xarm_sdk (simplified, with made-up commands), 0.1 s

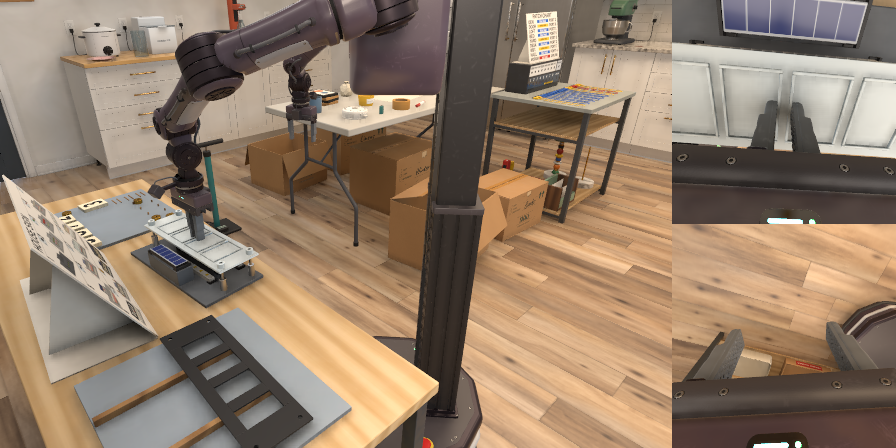R 373 -670 117, 0 0 -100, -94 34 0, 85. L 516 72 85, 0 0 -100, 80 -59 0, 14. Base. Camera 67 1029 618, 9 -89 -46, -99 -10 -1
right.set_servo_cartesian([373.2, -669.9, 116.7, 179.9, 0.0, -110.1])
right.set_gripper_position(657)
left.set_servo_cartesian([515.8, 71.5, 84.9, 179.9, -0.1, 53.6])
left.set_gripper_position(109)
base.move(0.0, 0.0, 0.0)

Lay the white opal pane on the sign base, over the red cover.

right.set_servo_cartesian([372.9, -670.2, 116.4, 180.0, -0.1, -110.1])
left.set_servo_cartesian([515.9, 71.3, 81.5, 179.9, -0.1, 53.6])
left.set_gripper_position(0)
